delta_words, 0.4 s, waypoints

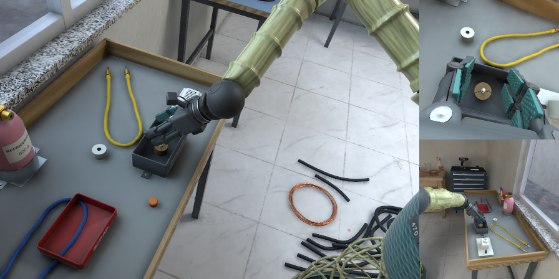R -46 654 623, -65 73 22, 33 0 94, 58. Camera 750, 10 73 67, 99 -14 0

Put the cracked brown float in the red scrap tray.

R down 4 away 1 tipaway 0
